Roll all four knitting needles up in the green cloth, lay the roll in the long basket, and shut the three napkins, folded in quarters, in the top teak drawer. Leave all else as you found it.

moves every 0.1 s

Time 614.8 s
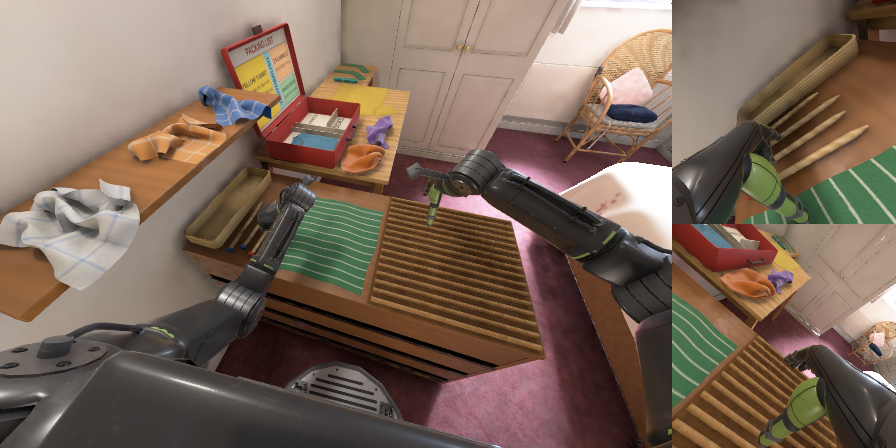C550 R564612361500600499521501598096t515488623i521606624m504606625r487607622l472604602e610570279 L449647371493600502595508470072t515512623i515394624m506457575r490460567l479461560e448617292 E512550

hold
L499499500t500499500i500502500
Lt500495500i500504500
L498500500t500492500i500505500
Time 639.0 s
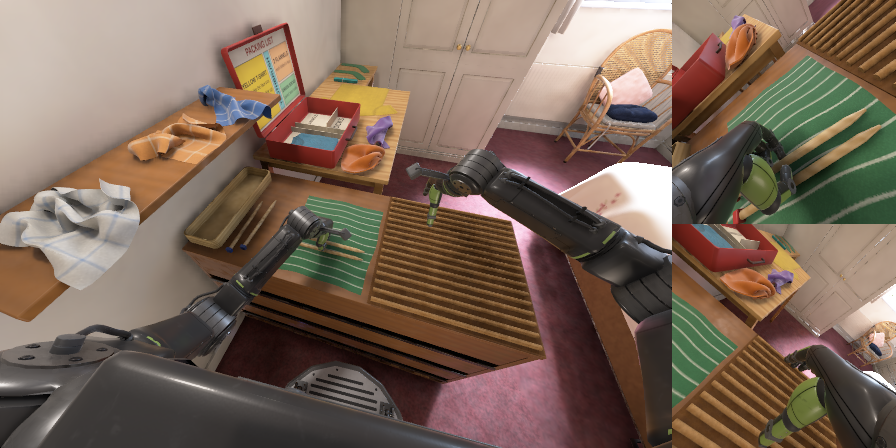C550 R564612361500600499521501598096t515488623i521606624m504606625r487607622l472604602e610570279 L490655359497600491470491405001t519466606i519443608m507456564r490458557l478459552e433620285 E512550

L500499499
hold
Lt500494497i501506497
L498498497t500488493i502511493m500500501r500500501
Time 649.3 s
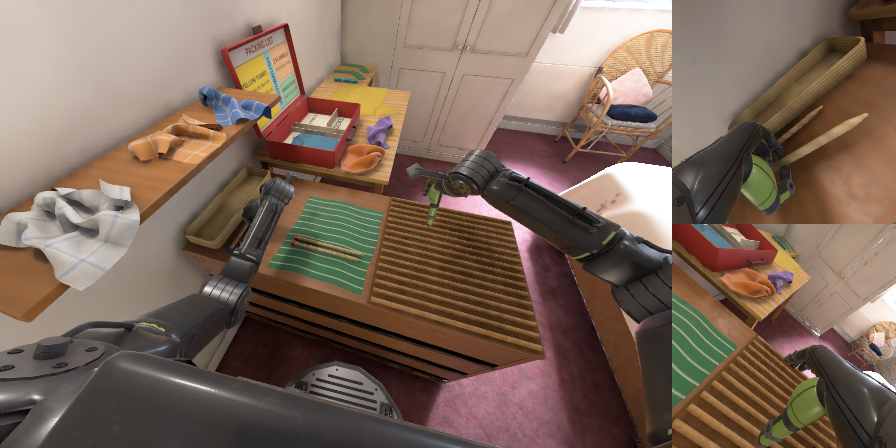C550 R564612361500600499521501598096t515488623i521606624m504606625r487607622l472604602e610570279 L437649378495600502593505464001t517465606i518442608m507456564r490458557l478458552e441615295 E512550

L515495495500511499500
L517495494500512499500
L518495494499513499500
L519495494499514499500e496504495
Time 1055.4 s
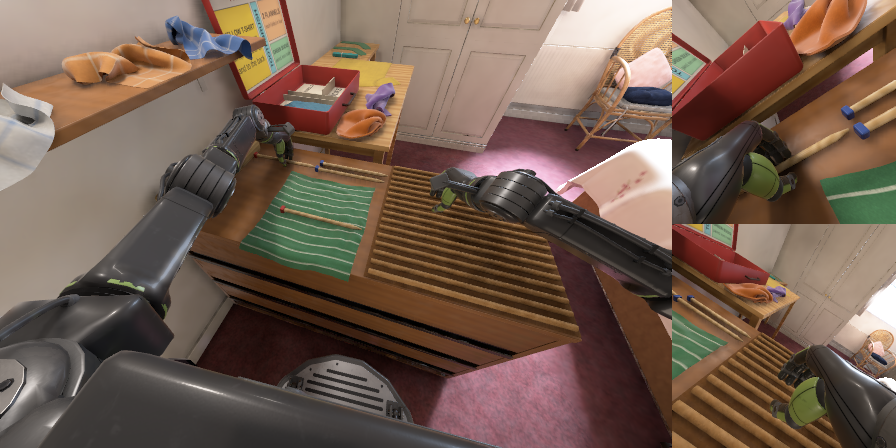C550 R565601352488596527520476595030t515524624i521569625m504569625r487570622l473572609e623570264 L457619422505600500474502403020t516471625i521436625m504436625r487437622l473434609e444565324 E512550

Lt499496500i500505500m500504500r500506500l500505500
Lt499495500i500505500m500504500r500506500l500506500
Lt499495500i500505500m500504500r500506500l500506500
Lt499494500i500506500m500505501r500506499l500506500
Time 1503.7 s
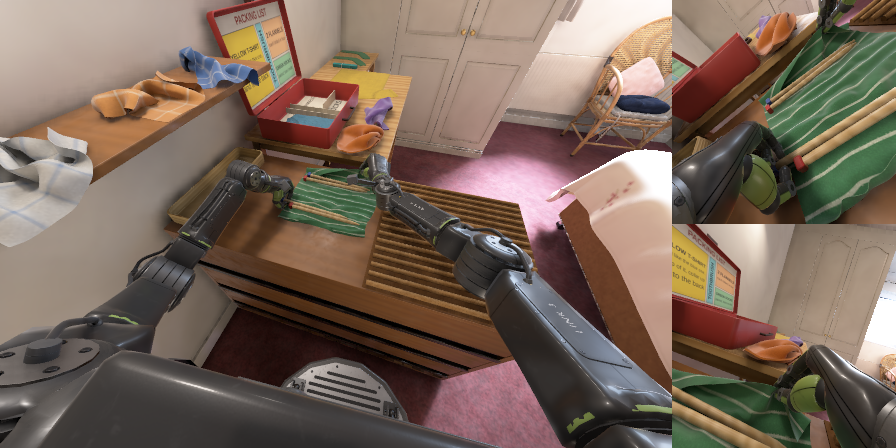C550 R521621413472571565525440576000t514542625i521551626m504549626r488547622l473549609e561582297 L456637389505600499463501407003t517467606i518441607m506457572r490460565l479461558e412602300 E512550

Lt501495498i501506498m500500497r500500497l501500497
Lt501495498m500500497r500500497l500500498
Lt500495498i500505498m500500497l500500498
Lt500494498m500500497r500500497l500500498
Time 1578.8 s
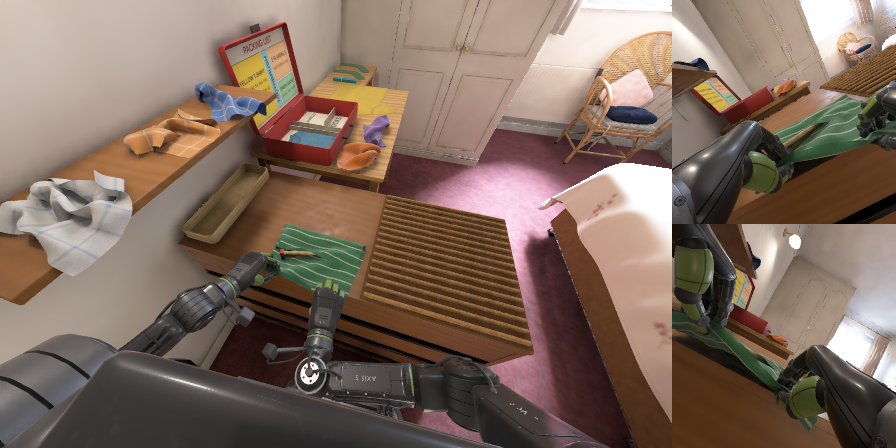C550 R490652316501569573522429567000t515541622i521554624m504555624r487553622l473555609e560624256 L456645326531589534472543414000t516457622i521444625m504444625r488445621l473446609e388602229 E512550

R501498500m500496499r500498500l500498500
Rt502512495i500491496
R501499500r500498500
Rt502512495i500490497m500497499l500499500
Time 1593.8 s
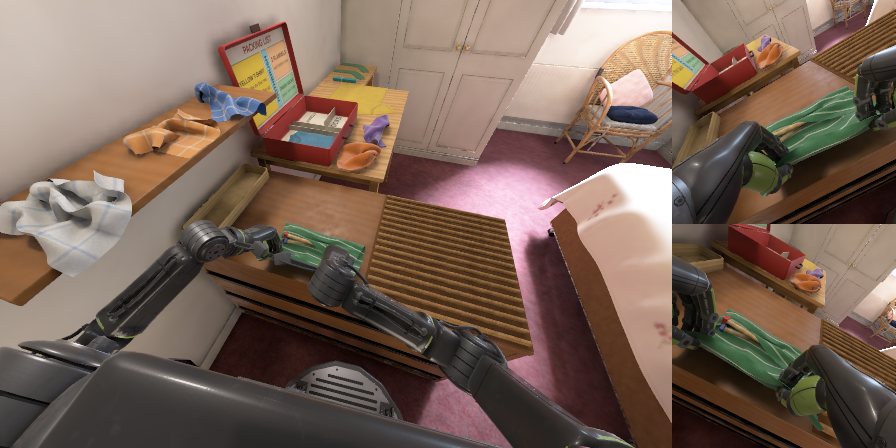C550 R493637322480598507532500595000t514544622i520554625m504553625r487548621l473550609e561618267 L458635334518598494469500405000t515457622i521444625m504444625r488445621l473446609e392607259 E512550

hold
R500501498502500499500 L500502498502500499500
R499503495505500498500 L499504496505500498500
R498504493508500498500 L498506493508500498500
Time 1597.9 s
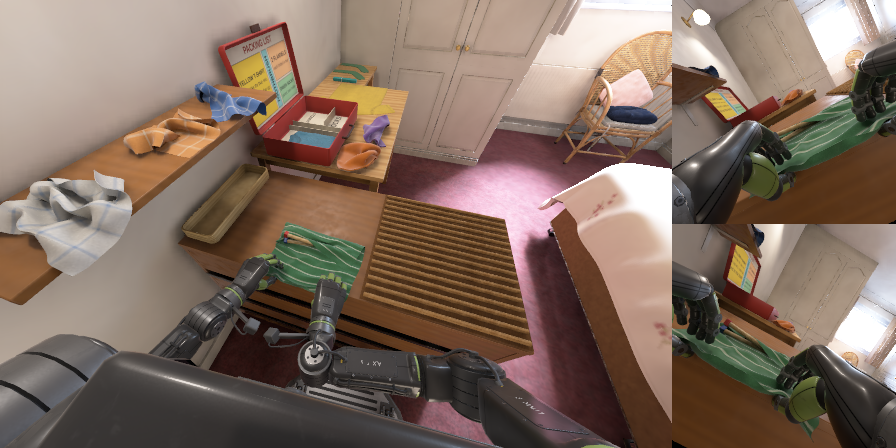C550 R491652318498580560526442577018t515530624i521563626m504563625r487563621l472565609e562622259 L456652330536580548475558422018t515470624i521437625m504437625r488437621l473435609e398610225 E512550

R501500500502500499500t500496500i500503500m500504500r500504500l500504500 L501499500502500500500t500503500i500497500m500496500r500496500l500496500
R500499498t500498500l500502500 L500500497502500500500m500498500
R499499494502500500500t500497500i500502500m500502500r500503500l500503500 L499499494502500499500t500503500i500497500m500497500r500497500l500498500
R498499492t500498500i500502500 L498499492
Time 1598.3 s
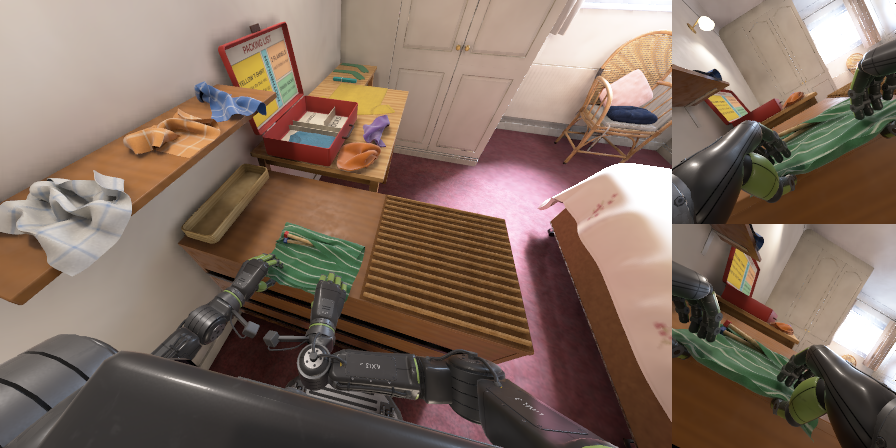C550 R491652317499578562525440576025t515527624i521567626m504567625r487567621l472569609e562623258 L456652329537578550475560424025t515473624i521434625m504433625r488432621l473431609e398609223 E512550

R497500491501500499500t500497500i500503500m500502500r500502500l500503500 L498499492501500500500t500503500i500497500m500498500r500498500l500497500
R497499491501500499500 L498499492501500500500l500498500
R499498492500500500500t500499500l500501500e498500500 L498498492m500499500
R499495494498500501500 L499495494498500501500
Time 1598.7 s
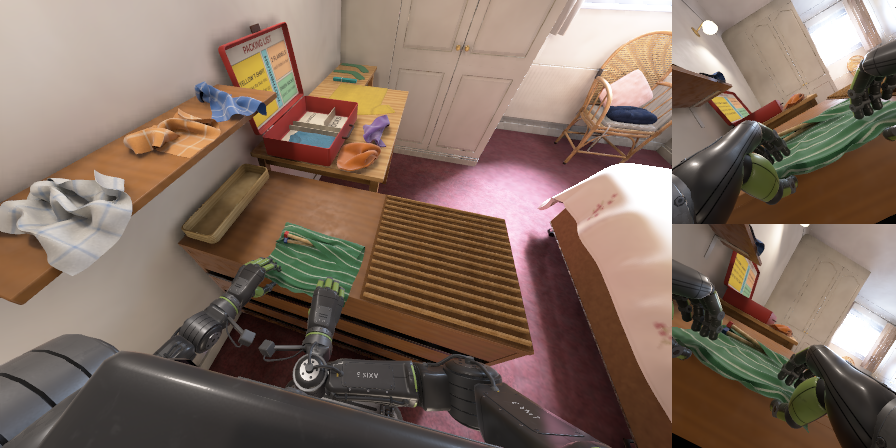C550 R491652312499577563525439575030t515524624i521569626m504569625r487569621l472572609e562624255 L455652324537577551476561425030t514476624i521431625m504431625r488431621l473428609e398607218 E512550

R499492496495500502500 L499492495495500502500
R499490496493501503500 L500489496493500502500
R500488497492500503500 L500488496491500503500
R500486498491500503500 L500487498491500503500
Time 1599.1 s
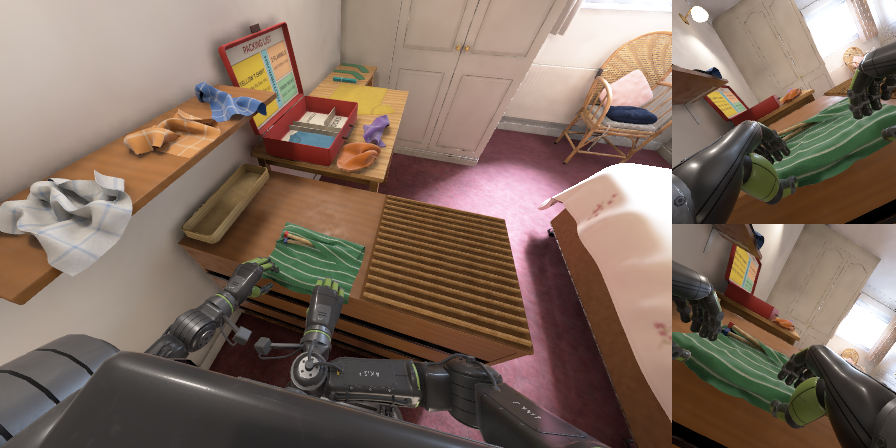C550 R490649309497583556527447580030t515524624i521569626m504569625r487569621l472572609e562624255 L455648321534583543474553419030t514476624i521431625m504431625r488430621l473428609e397605217 E512550

R501486501491500503500 L501486501491500503500
R502487504491500503500 L503487505491500503500
R504488509490500503500 L504487509490501503500
R505487513489500503500 L505487513489501503500
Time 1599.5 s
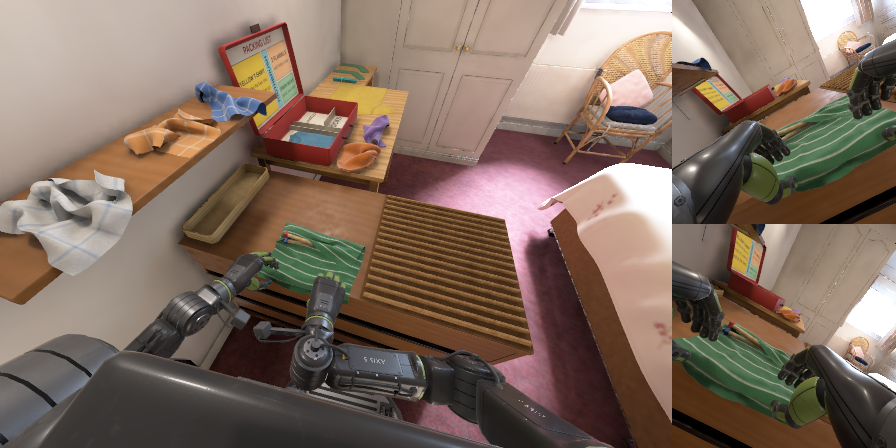C550 R490644310493589545529458586030t515524624i521569626m504569625r487569621l472572609e562623257 L455644322531589533472542414030t514476624i521431625m504431625r488430621l473428609e394605223 E512550

R505487515490500504500e501493512 L506487515490500503500
R505487516491500504500 L506488516491500504500
R506489514492500503500 L505489514491500503500
R505491511493500502500 L504491511493500502500
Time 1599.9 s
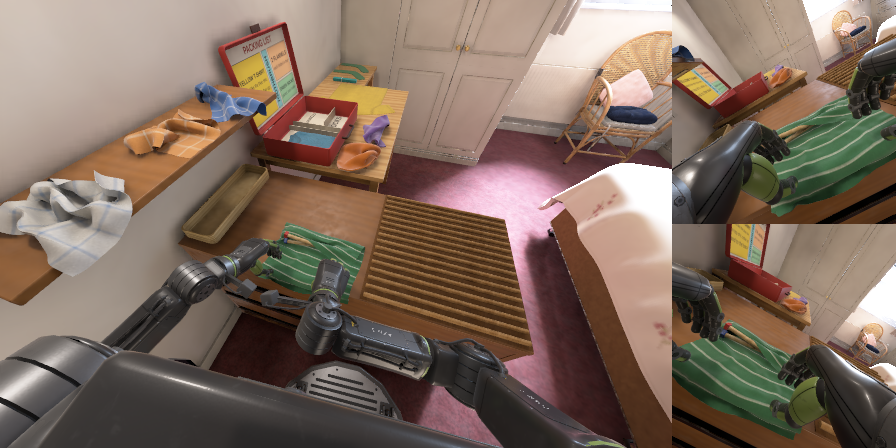C550 R491638318488595530530475592030t515524624i521569626m504569625r487569621l472572609e562620263 L456638330526595517470525408030t514476624i521431625m504431625r488430621l473428609e391607239 E512550

R503494507495500501500 L503494507496500502500
R502497503 L502497503498500501500
hold
hold
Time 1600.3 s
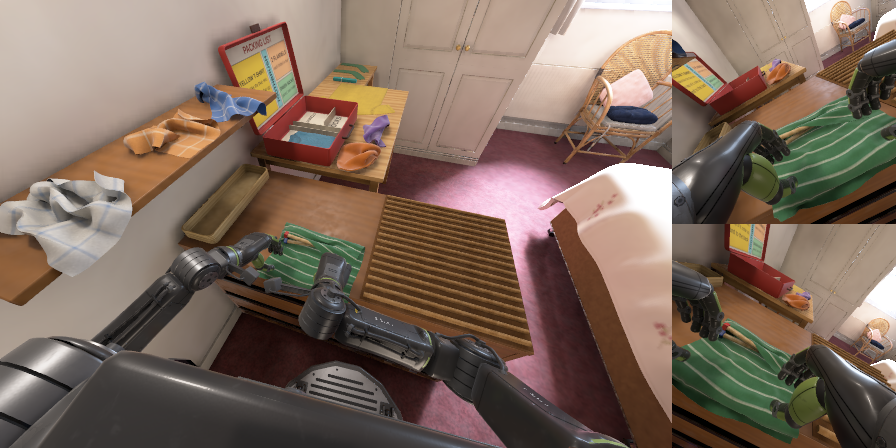C550 R492637320487596526531479593030t515524624i521569626m504569625r487569621l472572609e561620264 L457637332525596513469521407030t514476624i521431625m504431625r488430621l473428609e391607244 E512550

hold
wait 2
Lt501501500i500498500m500501500
Lt500508502i499489502m500509494r500505498l500501500
Lt500521502i497477502m501522477r501521485l503514495
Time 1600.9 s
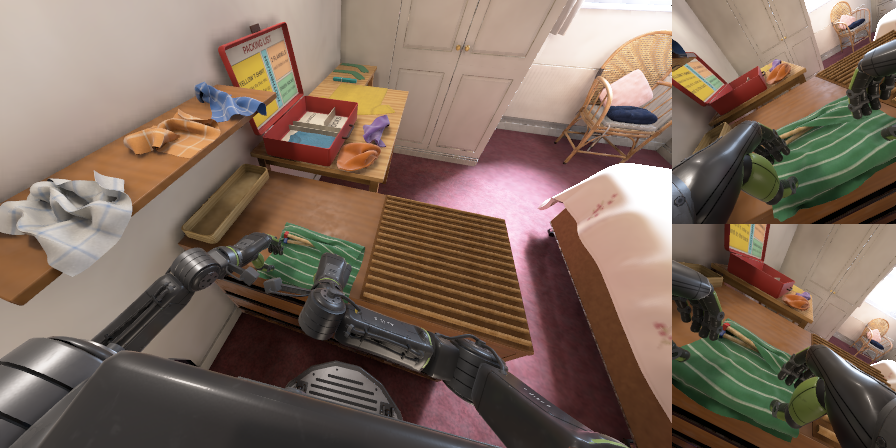C550 R492637320487596526531479593030t515524624i521569626m504569625r487569621l472572609e561620264 L457637332525596513469521407033t515478625i521426626m504434624r488432621l473429609e391607244 E512550

Lt500529500i495471499m502522462r502527468l506530479
Lt500527497i495477496m501512463r502521455l506529462
Lm501502477r501506465l502516461
Lt500507498m501501490r500501481l501503478
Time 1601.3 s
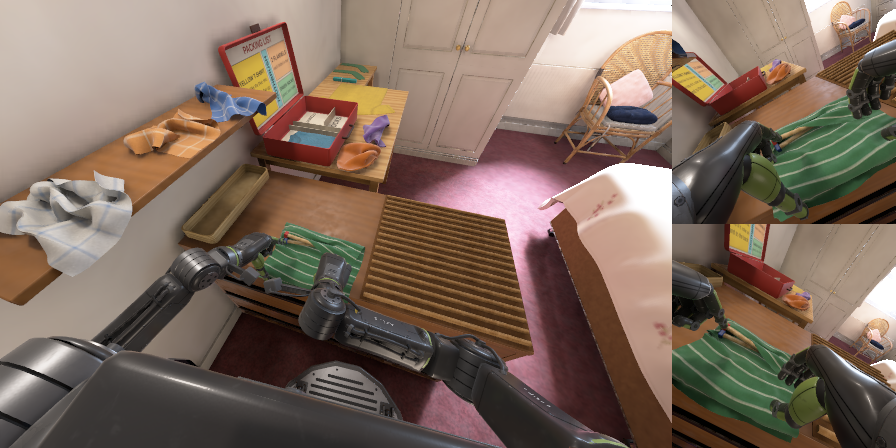C550 R492637320487596526531479593030t515524624i521569626m504569625r487569621l472572609e561620264 L457637332525596513469521407070t515510624i515396624m506455580r490460574l479462571e391607244 E512550

Lm500501495r500500494
Lm500501497r500500498l501500498
R501500502501500501500 L502499504500500501500t500493501i500505501r500500498l500499496
R501500506502500501500 L504499511499500501500t500496501
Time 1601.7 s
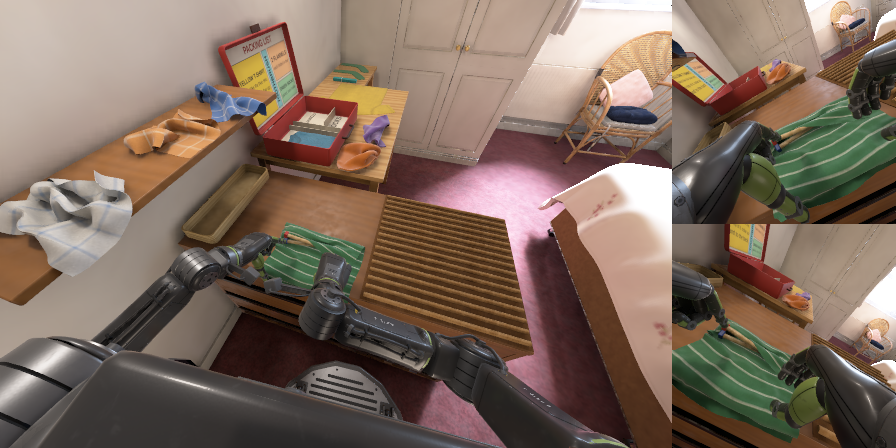C550 R492637320487596526531479593030t515524624i521569626m504569625r487569621l472572609e562620264 L457637332524596513469521407068t515510624i515397625m506456575r490460567l479462562e391608244 E512550

R502501510504500501500 L506499517498500502500t500487501i500512501
R503501512505499501500 L507499522497500502500t500496501i500499500m500500499l500500499
R503502513505499501500 L508499525497499502500t500492502i500504501m500500498r500500498l501500498
R502502514506499501500 L508499525497499503500t500495499i500505498m501500500r500499500l501500500
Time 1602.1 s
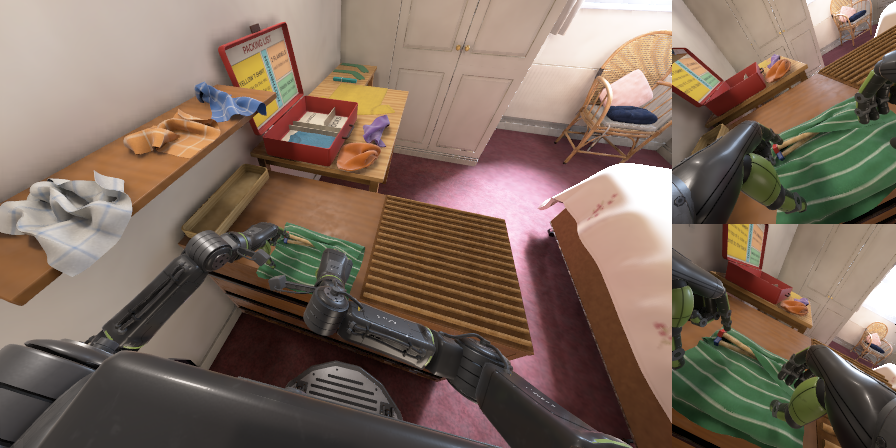C550 R493638325486594532530473591030t515524624i521569626m504569625r487569621l472572609e564619264 L459637341522597510469516406056t515501625i515403626m506456574r490460566l479461559e395610256 E512550

R502501513506499501500 L508499523497500503500t500492495m500500501r500500501
R502502511506499501500 L507499521497500502500t500495493i500504494m500500501r500500501
R502502510506500500500e504498504 L506501518497500502500t501492487i501510482
R501503509506500500500 L505502515497499502500t501491486i501511484
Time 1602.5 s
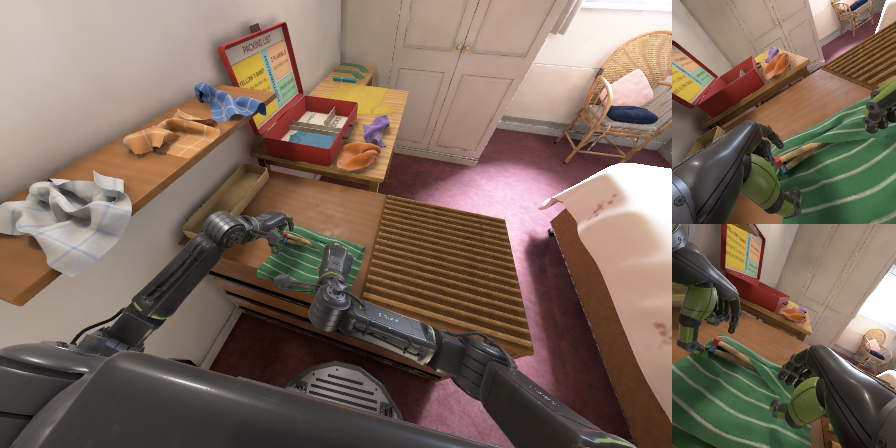C550 R493639331485590540530465589030t515524624i521569626m504569625r487569621l472572609e565619265 L462638350518598505469510406039t515491617i515417618m506456574r490460566l479461560e400612268 E512550

R501504509506499499500 L505504513497499502500t501488489i501509489
R501505508506499499500 L505505511498499502500t499495497i499499501
R501505507507500499500 L505507511498498502500t500496498i500502499m500500499r500500499l500500499
R501506507507500499500 L504508510498498502500t501496499i501507499m499500500r500499500
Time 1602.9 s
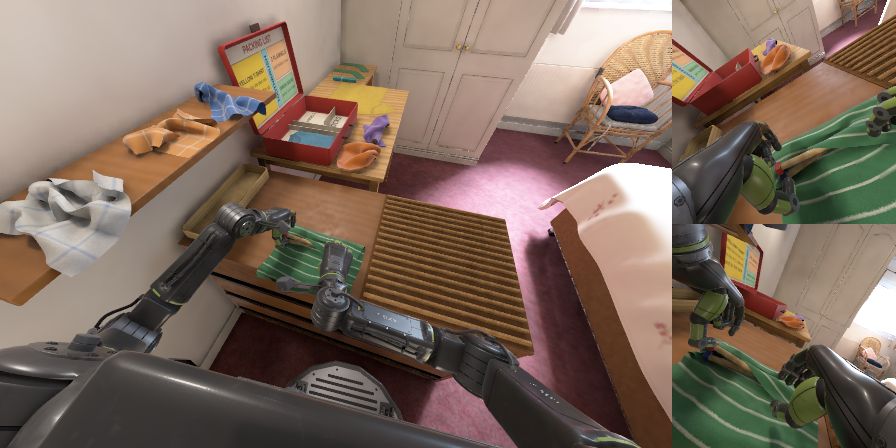C550 R493641335485587547528458586030t515524624i521569626m504569625r487569621l472572609e566618265 L464640355516599501470506405026t516481608i516423610m506456574r490460566l479461560e404613274 E512550

R500506506506499499500 L504509509498498502500i501509498m499500500r500500501
R500506505506499499500 L503508508498498502500m500500501r500500501
R501505504505500500500 L503507506498498502500t501493500i501505500m501500500
R501503503504500500500 L502505505t499501499i500502499r500500499
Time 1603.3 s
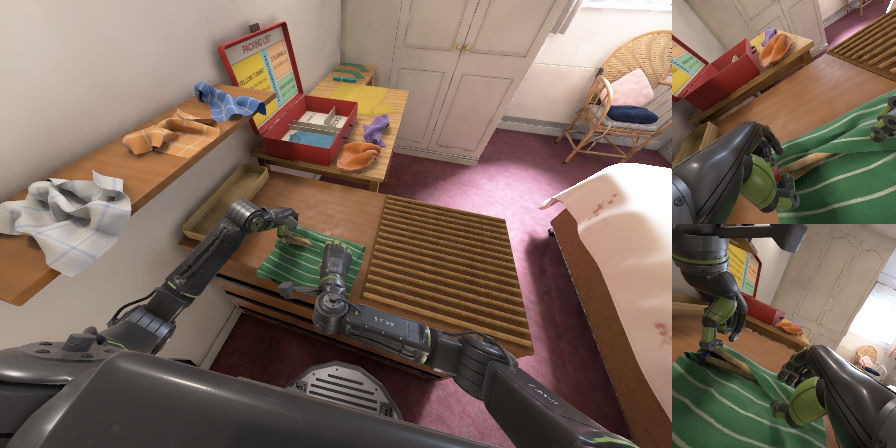C550 R493644338487582556527449582030t515524624i521569626m504569625r487569621l472572609e566619265 L465645359512599498473501404016t517476607i517432608m506456574r490460566l479461559e408614277 E512550

R500501502 L502503503499499501500t500499500i500503500
R500500501 Lt500499500
R501499500501500500500 Lt501497500l500500501
R501499499 L500499499t500499499i500502499
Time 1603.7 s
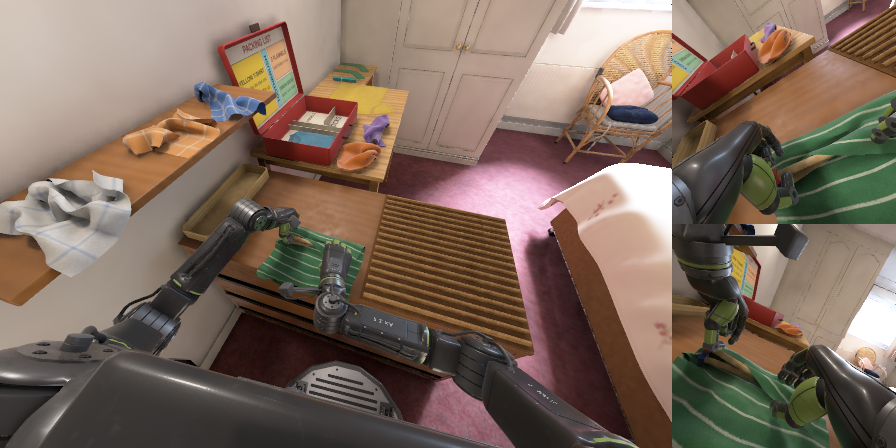C550 R493645339487581558527447580030t515524624i521569626m504569625r487569621l472572609e566619264 L465646360512599497474500403013t517474607i517435608m507456574r490460566l479461559e410614278 E512550

Lt500495498i501506498m500500498r500500498l500499499
Lt500499500i500501500m499500500r500500501l500499500
Lt500496499i500503499m500500499r500500499l500500498
Lt500501501i499497501m500500501r500500501l500500501
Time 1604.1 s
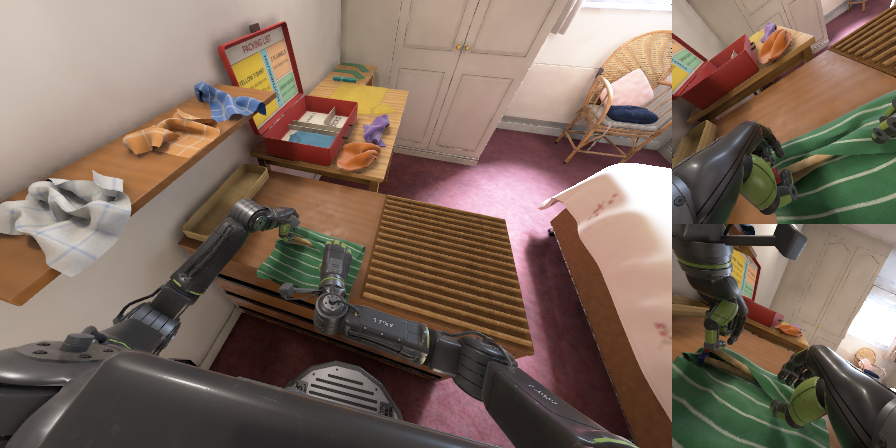C550 R493645339487581558527447580030t515524624i521569626m504569625r487569621l472572609e566619264 L465646360512599497474500403007t517470605i518438607m506457573r490460565l478461558e410614278 E512550

R500498498 L501498498t500501501m500500501
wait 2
Li500499500
hold
Lt500499500i500501500
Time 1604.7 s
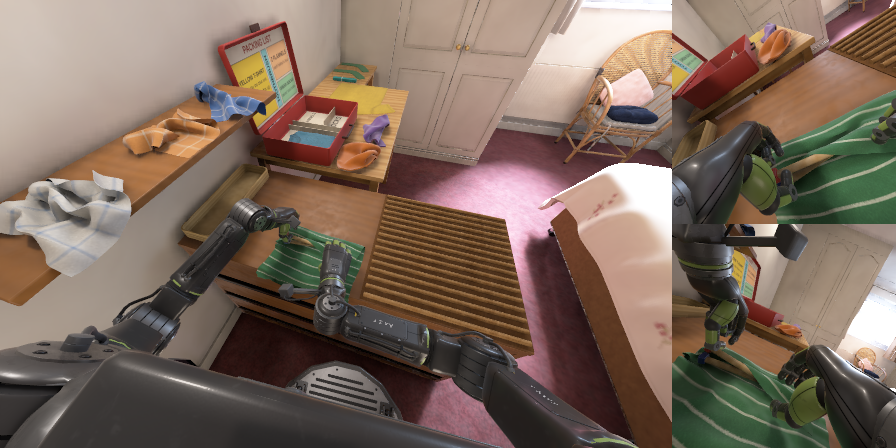C550 R493644339487581558527447580030t515524624i521569626m504569625r487569621l472572609e566619264 L465646360512599497474500403010t517471607i518435608m506457574r490460566l478461560e410614278 E512550

L501501500501503501500i500501500
L502504502501505502500
L503505502501506502500t500497499i500503499m500500499r500500499l501500499
L503505501501505502500t500499500i500501500m500500501r499500500l501500500
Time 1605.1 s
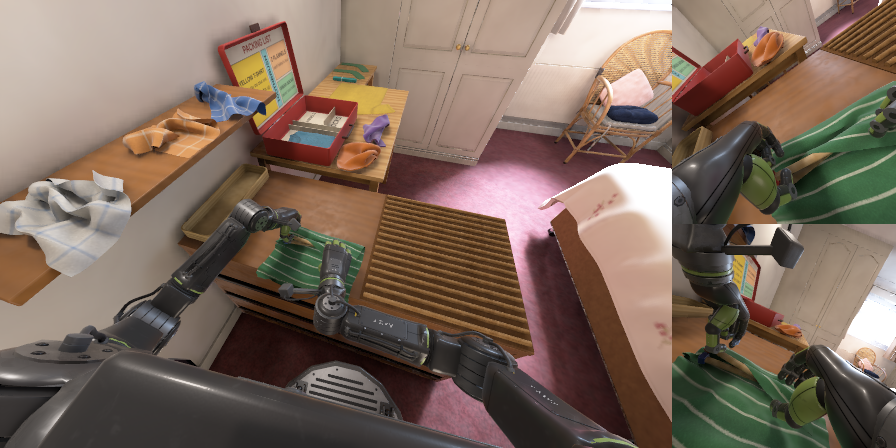C550 R493644339487581558527447580030t515524624i521569626m504569625r487569621l472572609e566619264 L466648361509600497467500406007t517469606i518437607m506457574r490460566l479461559e410613279 E512550

L501506500t501497499i501503499m500500499r500500499l500500499
L501505500500501501500t500500501i500500501m500500501r500500501l500501500
L501505499t500501500
L501504499501500501500
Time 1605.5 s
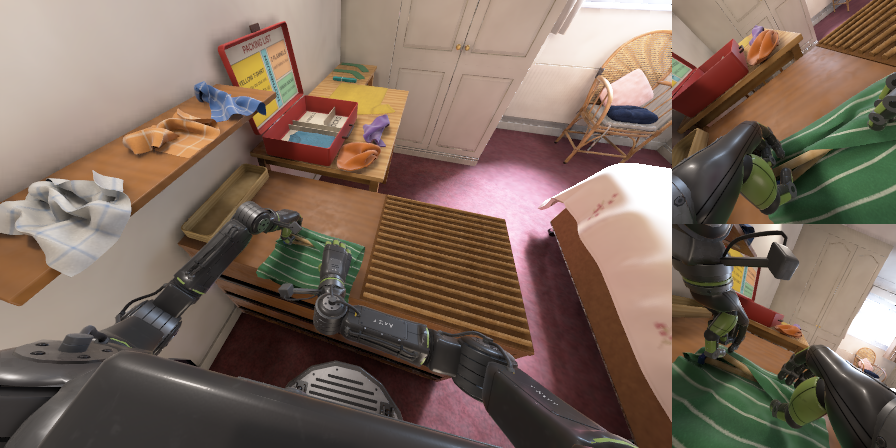C550 R493644339487581558527447580030t515524624i521569626m504569625r487569621l472572609e566619264 L466651361507600497465500406007t517469606i518437608m506457574r490460566l479461559e410613279 E512550

L501504499
L501504499
L500503499i500500499
L500502499
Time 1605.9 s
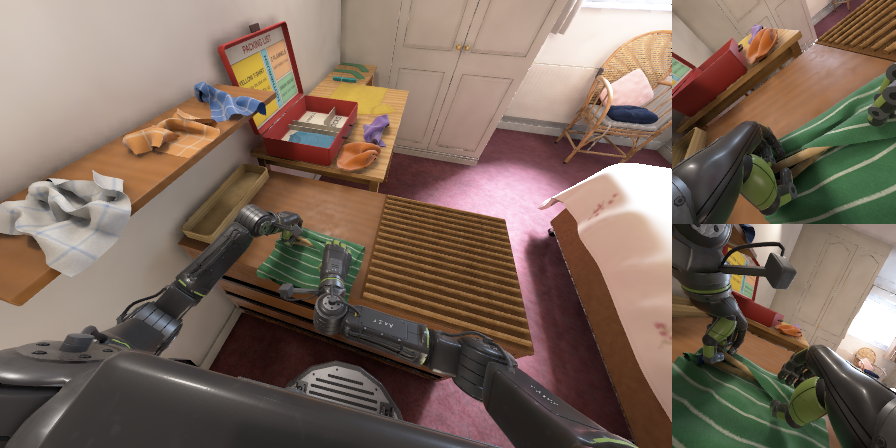C550 R493644339487581558527447580030t515524624i521569626m504569625r487569621l472572609e566619264 L466653361507600498466500406007t517469606i518437608m506457574r490460566l479461559e410614279 E512550

hold
hold
hold
Lt500495500i500505500
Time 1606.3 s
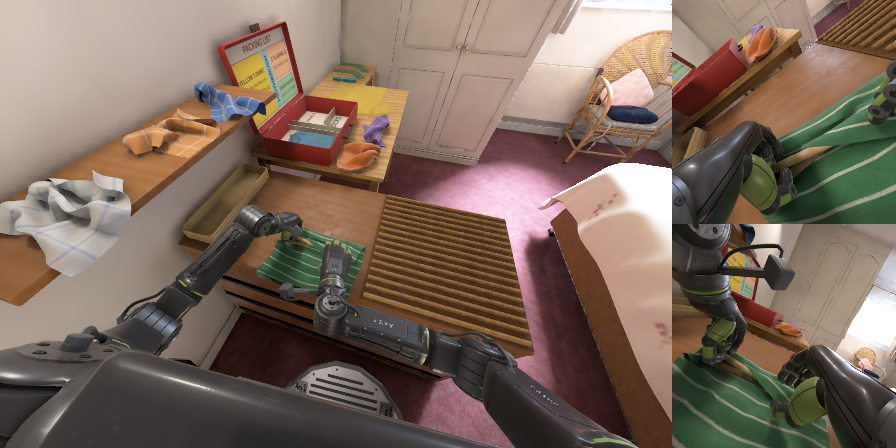C550 R493644339487581558527447580030t515524624i521569626m504569625r487569621l472572609e566619264 L466653361507600498466500406007t517469606i518437607m506457575r490460566l479461559e410614278 E512550

hold
Li500505500
Lt500499500i500505500
Lt500501499i500502499m500500499r500500499
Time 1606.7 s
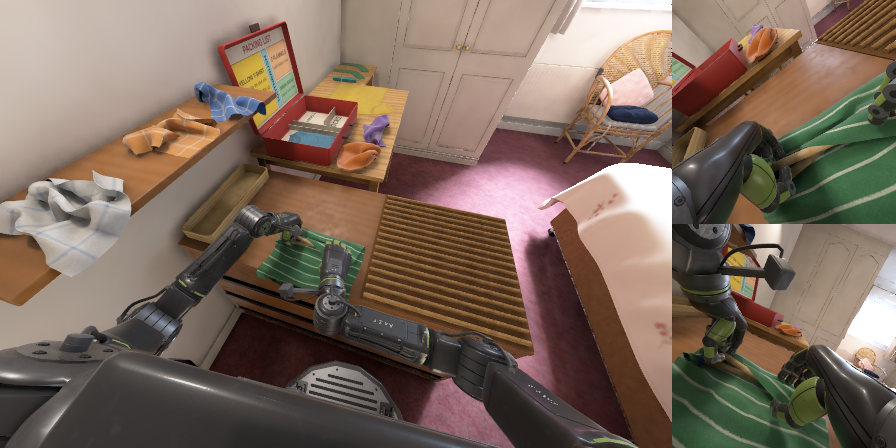C550 R493644339487581558527447580030t515524624i521569626m504569625r487569621l472572609e566619264 L466653361507600498466500406002t517466607i518442608m506457574r490460566l479461559e410614278 E512550

Lt501497498i501505498m500500497r500500498l500499498
Lt501493496i502507496m500500497r500500497l501500497
Lt501493497m500500497r500500497l501499497
Lm500500497r500500497l501499497
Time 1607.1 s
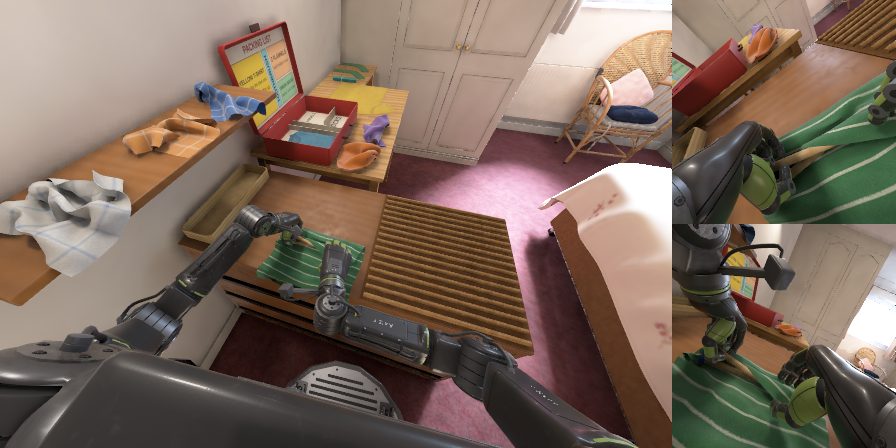C550 R493644339487581558527447580030t515524624i521569626m504569625r487569621l472572609e566619264 L466653361507600498466500406000t518465606i520443607m506457571r490460563l479461556e410614278 E512550

Lm500500497r500500497
Lm500500497r500500497l500500498
Lt500494497i500507497m500500497r500500497l500500498
hold
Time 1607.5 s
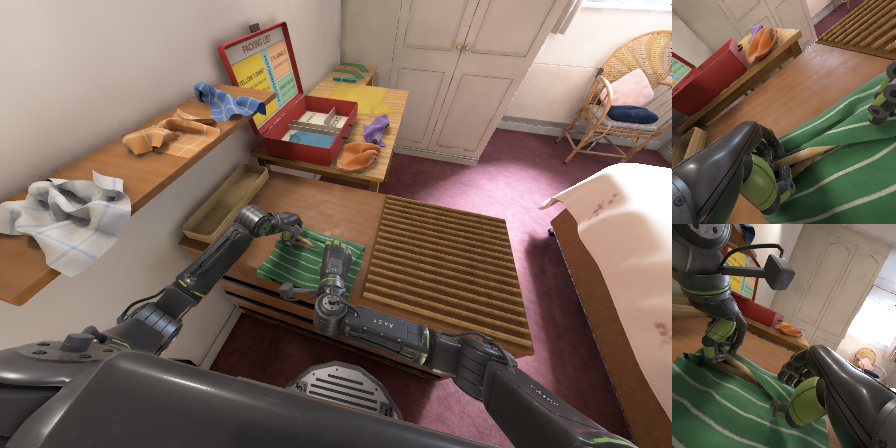C550 R493644339487581558527447580030t515524624i521569626m504569625r487569621l472572609e566619264 L466653361507600498466500406000t518465606i519443608m506457567r490460560l479460554e410614278 E512550

Lm500500497r500499497l500499498
hold
hold
L501497499m500499498r500499499l500499499
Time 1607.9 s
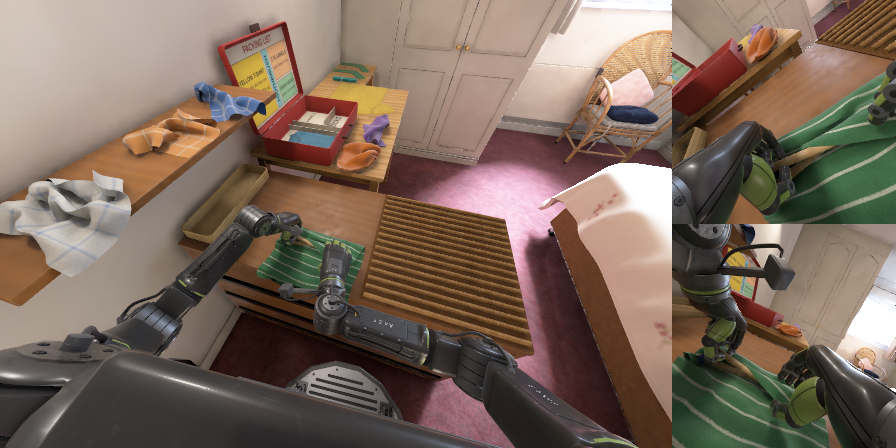C550 R493644339487581558527447580030t515524624i521569626m504569625r487569621l472572609e566619264 L466653361507600498466500406000t517465606i519444608m506457564r490459557l478459552e410614278 E512550

L501495499
L501493498
L501491498m500499500r499498499
L501491498
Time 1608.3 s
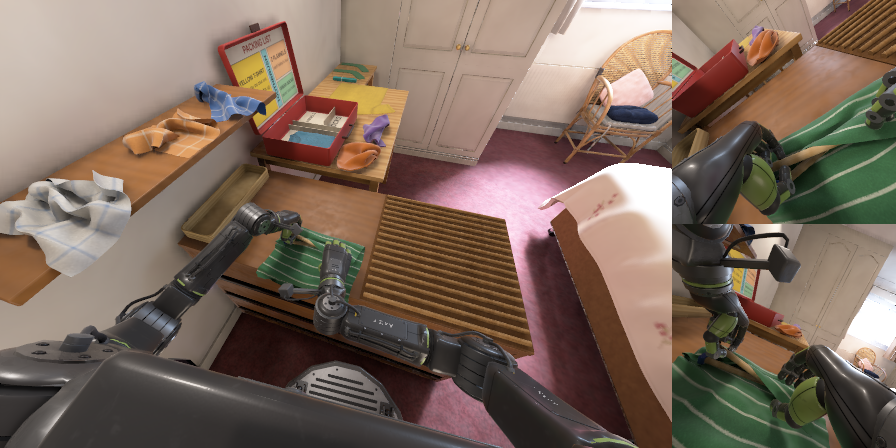C550 R493644339487581558527447580030t515524624i521569626m504569625r487569621l472572609e566619264 L466650361507600498466500406001t517465606i519444608m506455563r490457556l478458551e410614279 E512550

L501491498
L501491498
L501490498
L501491498
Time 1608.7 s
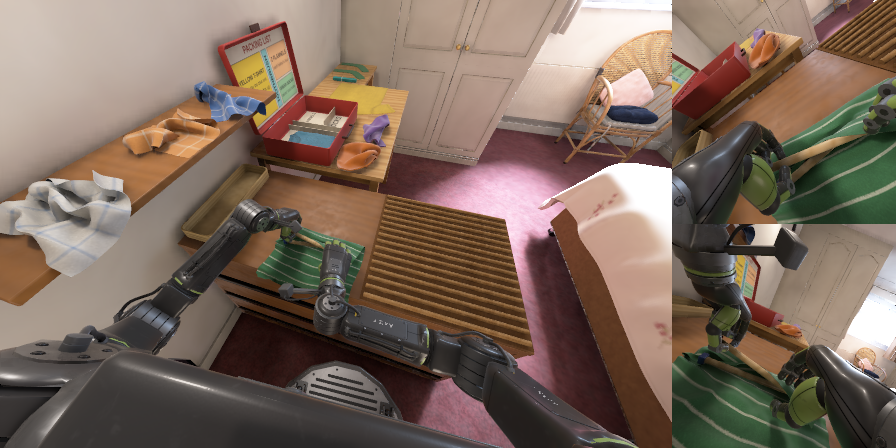C550 R493644339487581558527447580030t515524624i521569626m504569625r487569621l472572609e566619264 L466647360507600498466500406001t517465606i519444608m506455563r490457556l478458551e409613279 E512550

L501492498
L501493498
L501495498
L501497499
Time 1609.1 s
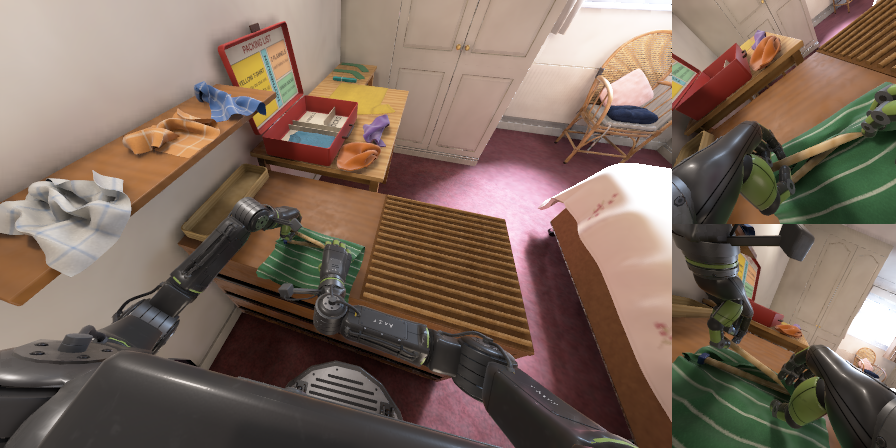C550 R493644339487581558527447580030t515524624i521569626m504569625r487569621l472572609e566619264 L467645360507600498466500406001t517465606i518444608m506455563r490457556l478458551e409613280 E512550

hold
hold
hold
R500500501502500499500t500499500m500501500r500501500l500501500
R500500504504500499500i500501500m500502500r500502500
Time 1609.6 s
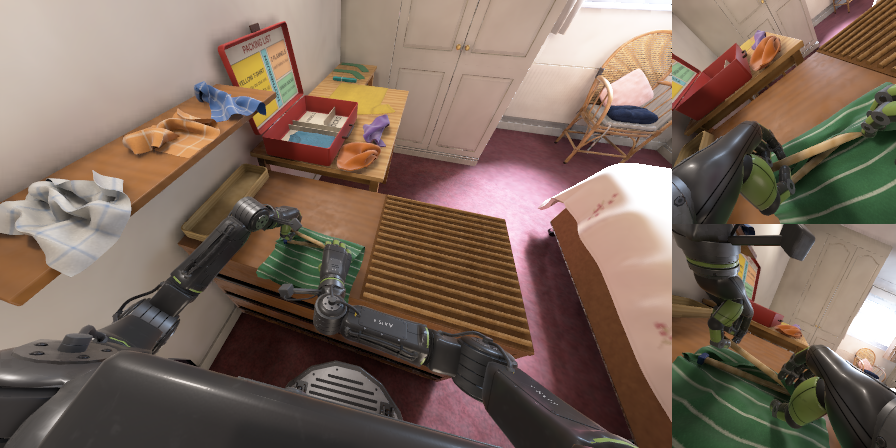C550 R493645339487580559526446580030t515524624i521569626m504569625r487570621l473572609e565619264 L467645360507600498466500406001t517465606i518444608m506455563r490457556l478458551e409613280 E512550

R500501505505500498500l500501500
R500502506506500498500t500498500i500502500m500502500r500502500l500502500
R500502506507500498500
R500502506507500498500t500498500m500501500e497497505
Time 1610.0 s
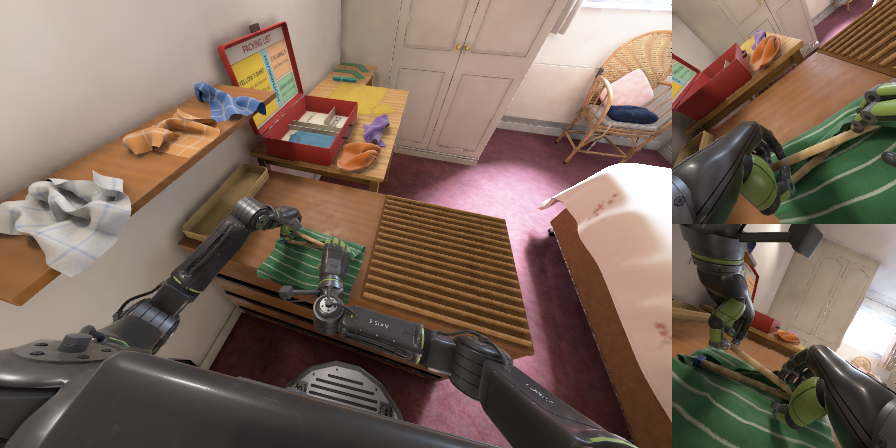C550 R493645342489576564525439576034t515523624i521571626m504571625r487572621l473574609e564619265 L467645360507600498466500406001t518465606i518444608m506455563r490457556l478458551e409613280 E512550

R501502507505500498500i500501500r500501500e497497505
R502501507504500499500e498498503
R502501505503500499500
R502501505503500499500
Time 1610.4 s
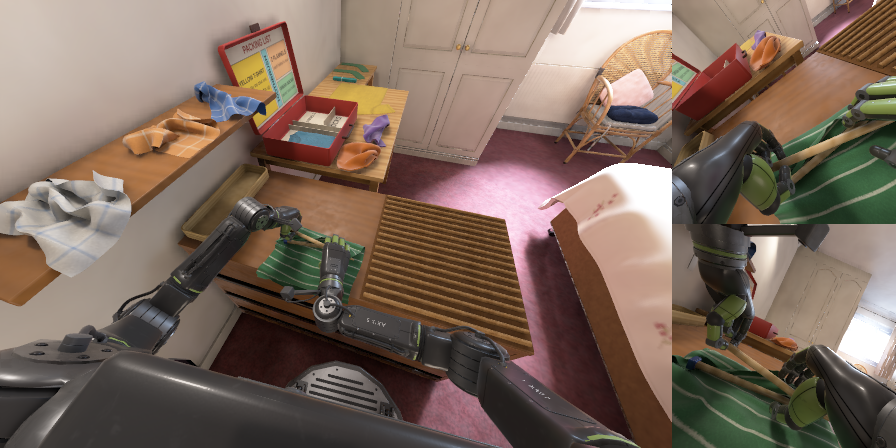C550 R493647346491571570523433570036t515521624i521572626m504572625r487573621l473574609e563618266 L467645360507600498466500406001t518465606i518444608m506455563r490457556l478458551e409613280 E512550

R503501505
R504501505502500500500
R504500504
R503500502501500500500
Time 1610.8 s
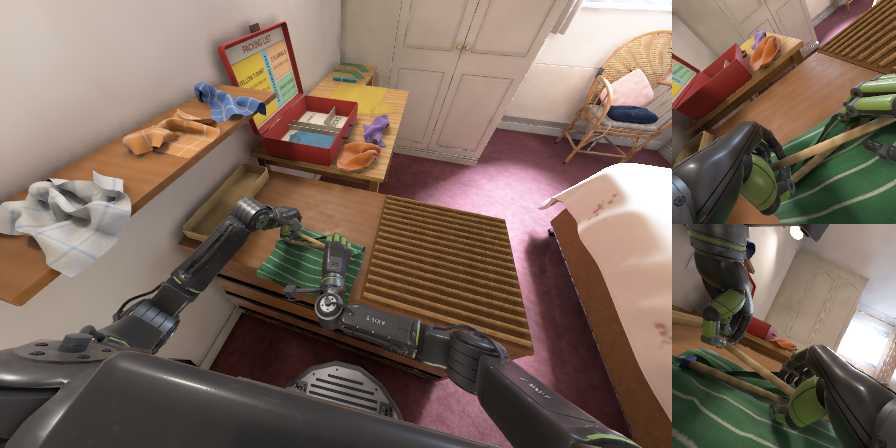C550 R494647348492569572523431569036t515521624i521572626m504572625r487573621l473574609e563617267 L467645360507600498466500406001t518465606i518444608m506455563r490457556l478458551e409613280 E512550

R504499500
R505499498
R506498497
R508498497
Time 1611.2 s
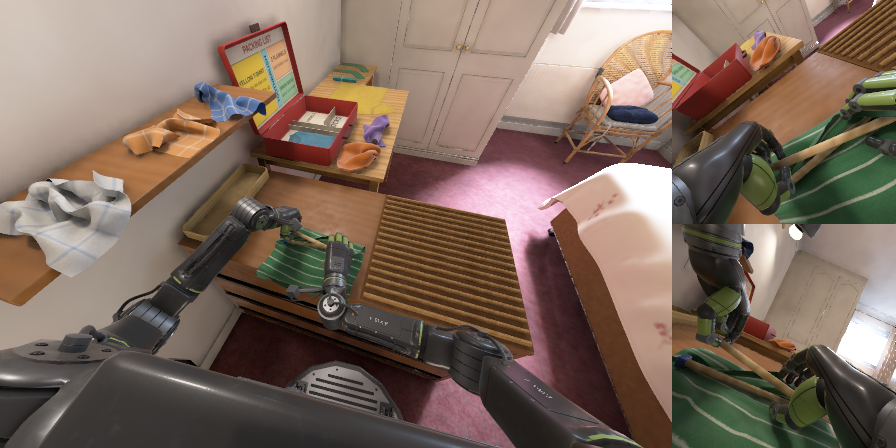C550 R496647348492568572523431568036t515521624i521572626m504572625r487573621l473574609e565617267 L467645360507600498466500406001t518465606i518444608m506455563r490457556l478458551e409613280 E512550

R510499497
R510499496
R509499496
R509499497
